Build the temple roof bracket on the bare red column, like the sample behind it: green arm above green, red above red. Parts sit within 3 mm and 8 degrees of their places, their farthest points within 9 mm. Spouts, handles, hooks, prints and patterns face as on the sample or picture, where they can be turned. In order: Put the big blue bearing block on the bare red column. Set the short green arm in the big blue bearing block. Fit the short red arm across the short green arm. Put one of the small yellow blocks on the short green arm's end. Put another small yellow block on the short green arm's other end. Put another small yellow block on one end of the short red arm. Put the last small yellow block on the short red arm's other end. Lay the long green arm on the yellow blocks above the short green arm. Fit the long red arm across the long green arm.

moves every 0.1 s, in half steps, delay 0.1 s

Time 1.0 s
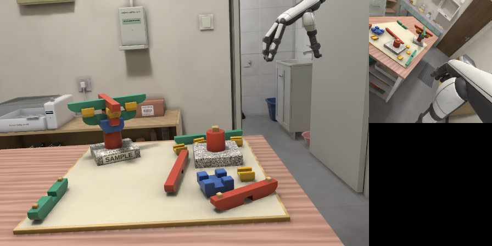C515 R595516525500600501400500500136t521485675i530648677m506649678r482650673l460647646e666472437

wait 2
Ri501500500m501500500r500485502l500497502
Ri503500500m502500500r501441491l502469509
Rm503500500r502417458l509424494
Ri502501500r503433425l510416454
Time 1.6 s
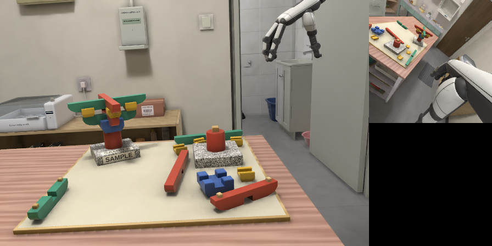C515 R595516525500600501400500500136t521485675i532648677m507649678r483604669l462623654e666472437

Rr502472437l506449436
Rr501496469l501488453
Rr501500493l500502480
Rr500500497l501500495
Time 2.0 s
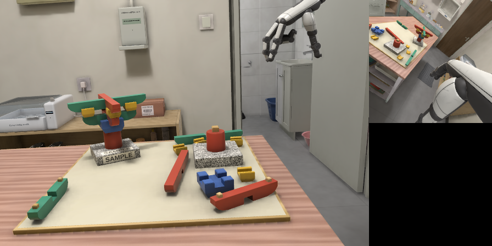C515 R595516525500600501400500500136t521484675i533648677m509649678r485557596l469554590e666472436

Rr500500498l501500497 B505500500
Rl501501498 B518499500
R496500499 B534498500
Rl500501499 B546497501
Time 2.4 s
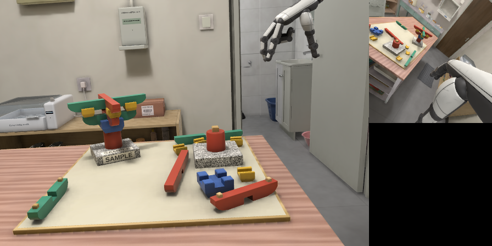C515 R591516525500600501400500500136t521484675i533648677m509649678r486557594l470555585e663472437

R494502499 B551497501
B549498500
B541498500
B527499501
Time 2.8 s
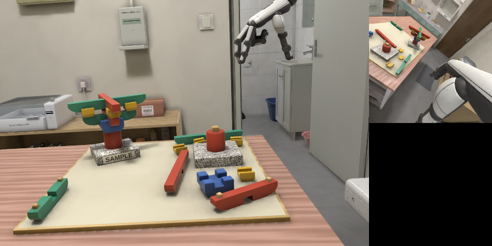C515 R568516526501600500400501500136t521484675i533648677m509649678r486557594l469556585e642472438

B511499500
hold
hold
hold
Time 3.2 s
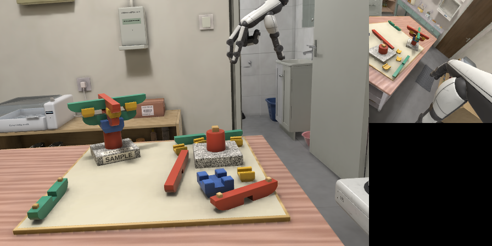C515 R564516526501600501400501500136t521484675i533648677m509649678r486557594l469556585e635472438

hold
hold
hold
Ri501499500
R499500496t500506502i501494501m500494500
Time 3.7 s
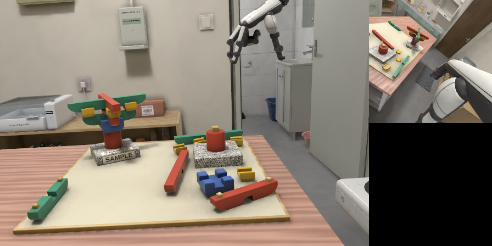C515 R564516526500600500400500500136t521484675i533648677m509649678r486557594l469556585e636472438

R497500492t500511501i500489500m500488500
R492498479t500511501m500488500
R485498462500498500500t500511500i500496498m500488500
R477498439500496500500t500511500i500494499m500488500
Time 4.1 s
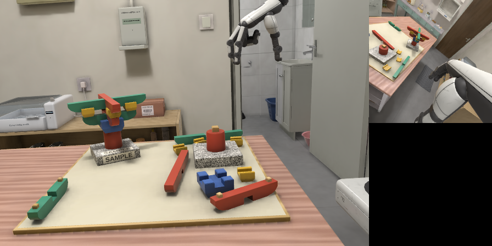C515 R563516524501600500400501500120t522495677i533635679m509638678r486557594l469556585e636472437

R468498420500496500500t500511500i500489500m500488500
R464498409500496500500t500511500i500488500m500488500
R464498407500496500500t500511500i500488500m500489500
R464500409500494502500t500509500i500495500m500495500
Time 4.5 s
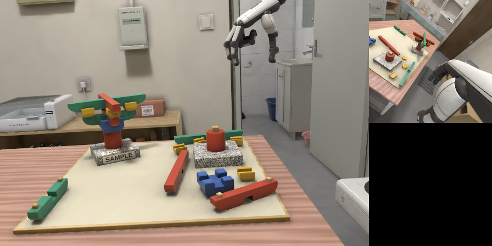C515 R556516508501600501400501497093t522509677i533624678m509622678r486557594l469556585e641472428

R462504407498494502500t500502500i500495500m500497500
R461514403t500498500i501500500m500499500
R461522405498496502500t500504500i500496500m500496500r500500499l501500499
R463530403498494502500t500501500i500499500m500499500r500501500l501500500
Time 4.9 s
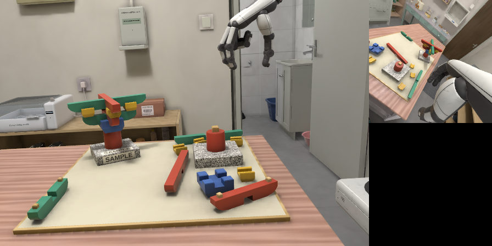C515 R548518489501600501400501494080t522515677i534617678m509616678r486557594l469556585e650474422

R463536405498494502500t500504500i500497500m500498500
R461540405498496502500t499500500i500501500m500501500r500500501
R462540407498496502500
R461542405496494503500i500501500
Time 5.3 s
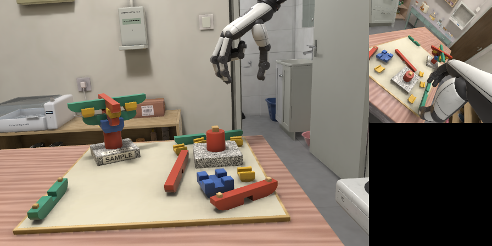C515 R540525468501600502400501490075t521518677i534615678m509614678r486557594l470556585e659475423

R463542405
R463542405498496502500
R463540405498494502500
R461540405
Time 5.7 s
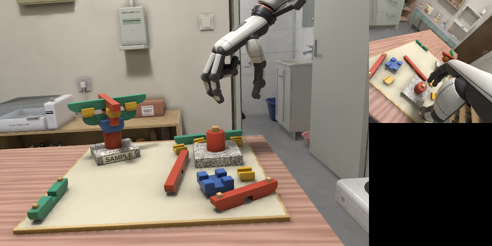C515 R532535447501600501401501487076t521518677i534616678m509615678r486557594l470556585e662476429

R462540407496496503500
R461542405496494503500
R464540409498494502500
R464542407498496502500
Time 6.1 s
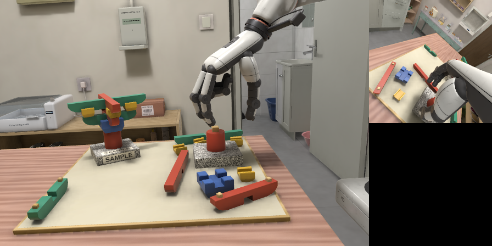C515 R523543427501600501401501483076t521518677i534616678m509615678r486557594l470556585e657474436

R462540407496496503500
R465536417496496503500t501500500
R472530434498496502500
R482522452
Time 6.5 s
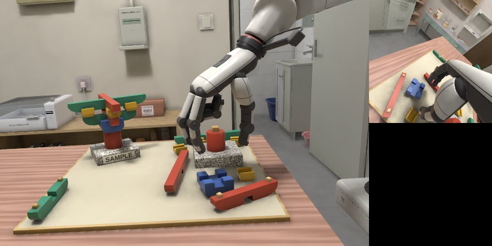C515 R515552408501600501402501480076t521518677i534616678m509615678r486557594l470556585e646472438

R489512473
R494504489
hold
hold
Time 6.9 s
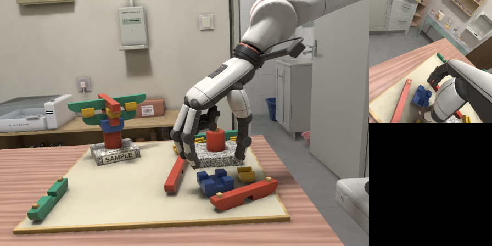C515 R512555400500600501402500479076t522517677i534616678m509615678r486557594l470556585e641472438

R501498504498498500500
hold
hold
hold
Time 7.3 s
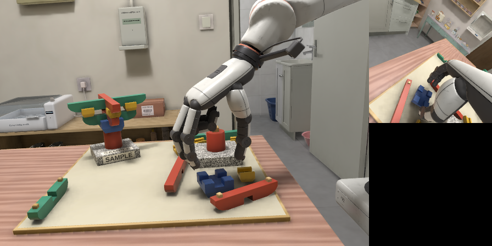C515 R512555400500600500402500478076t522517677i534616678m509615678r486557594l470556585e641472438

hold
R502498502
hold
hold
R500498502
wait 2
R500510502500502500500
R498522500
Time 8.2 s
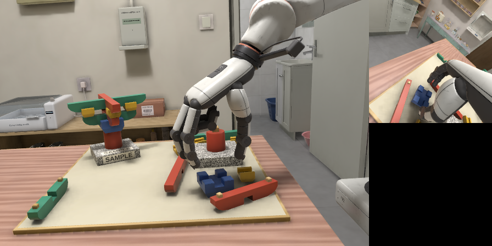C515 R512555400500600500402500478076t522517677i534616678m509615678r486557594l470556585e642472438

R498536500
R498544500
R500548502
R500542502t500503500i500497500m500497500
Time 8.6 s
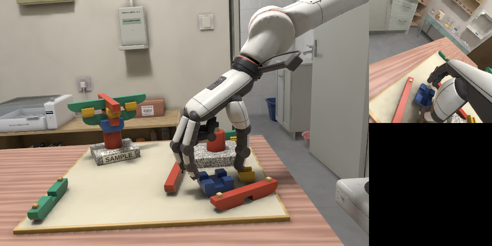C515 R512562400500600500402500479076t522517677i534616678m509615678r486557594l470556585e639472437

R500526502t500505500i500495500m500495500
R500512502i500495500m500495500
Rt500504500i500495500m500495500
Rt500504500i500495500m500495500
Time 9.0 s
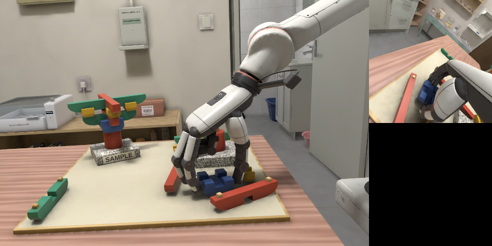C515 R512569400500600500402500479068t522522677i534611678m509610678r486557594l470556585e637472437

Rt500504500i500495500m500495500
Rt499504500i500495500m500495500
Rt499500500i500495500m500495500
Rt500506499i500498499m500498499r500500499l500500499
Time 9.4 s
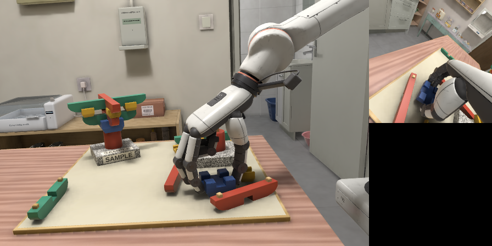C515 R511569400500600500402500479059t522525677i534605678m509605678r486557594l470556585e637472437

R502498502t501519497i499493499m500493498r500500496l500500497
R502492502t503531493i499488497m500488496r500500496l501500496
R501482506t503532492i498485497m500486495r500500496l501501496
R503464516500502500500t503532493i498483497m500483495r500500496l501501496
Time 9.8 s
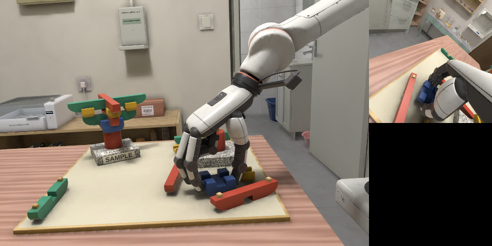C515 R512569400500600500402500479055t522527677i534604678m509604678r486557591l470556582e637472437

R505452530500504500500t502531493r500500496l501501496
R506440546500506500500r500501496l500501497
R507436562500508500500r500501496l500501497
R509434576500510500500
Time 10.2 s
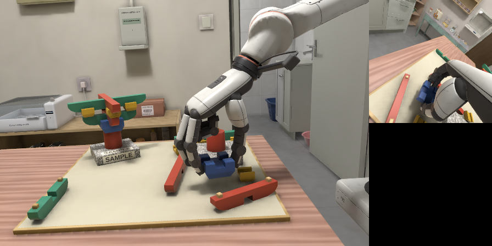C515 R512559406500600500402500482055t522527677i533604678m509604678r486557586l470557577e642472438

R512438583502510498500r500501496l500501497
R511446589502512498500
R511460589502512500500
R511476589502512500500r499502499l500501498
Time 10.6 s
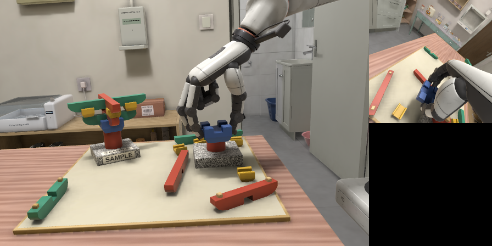C515 R515546423500600499401500490055t522527677i533604678m509604678r486558581l469559574e650472437

R511490585502512498500
R508504572502510498500
R508508558502506500500r500502499
R507510539502504500500
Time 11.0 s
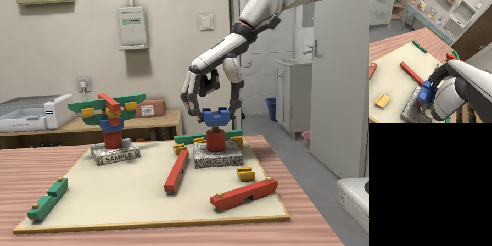C515 R517543441500600499400500498055t522527677i533604678m509604678r486560580l469560572e652473434

R504506526504504499500
R502504512
hold
hold
